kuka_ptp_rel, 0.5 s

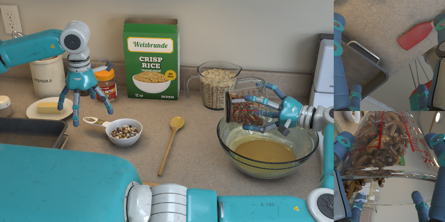R joints 23 79 -4 76 -18 78 148, 468 -440 204, 32 95 -3, 69 -21 70, 108, tips 0 -62 124, 60 0 124, 0 59 123, -62 0 123. L joints 106 31 -62 86 -74 104 -9, 418 22 184, 0 0 -100, 0 -100 0, 126, tips 0 73 123, 73 0 123, 0 -73 123, -73 0 123. Torso joints 395. Camera -552 -389 811, 83 15 -53, 17 -99 -2

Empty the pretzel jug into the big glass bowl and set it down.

R: PTP_REL {A1 -0.90, A2 -3.79, A3 1.64, A4 -2.40, A5 6.95, A6 0.03, A7 2.75}
R: GRIP(92.8)
R: SET_index({index_x -1.1, index_y -1.0, index_z -1.0})
R: SET_ring({ring_x -0.1, ring_y -1.0, ring_z -0.1})
